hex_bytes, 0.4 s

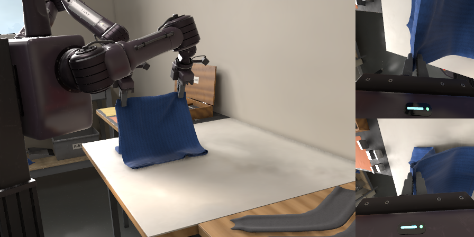R -11 274 1626, -17 90 40, 35 43 -83, 6. L -229 273 1532, -17 91 39, 35 42 -83, 8. Base. Camera 1307, -2 22 97, 100 8 0

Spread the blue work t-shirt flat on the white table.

8046117568C38077F9F608086087488D7801805F10800800800
